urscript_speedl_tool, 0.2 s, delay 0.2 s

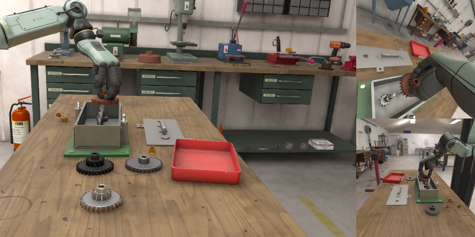R -214 231 1106, 0 100 0, 80 0 -59, 26, tips 20 32 148, 31 78 150, 8 78 150, -13 51 67. Base. Camera 364, 1 26 96, 100 -6 0

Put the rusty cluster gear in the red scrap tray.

speedl(in_tool([-0.003, 0.194, -0.017, 0.01, 0.00, -0.08]), a=5)
rq_move(230)
set_thumb([0.000, 0.000, 0.000])
set_index([0.000, 0.000, 0.000])
set_middle([0.000, 0.000, 0.000])
set_ring([0.000, 0.000, 0.000])
set_base([0.000, 0.000, 0.00])
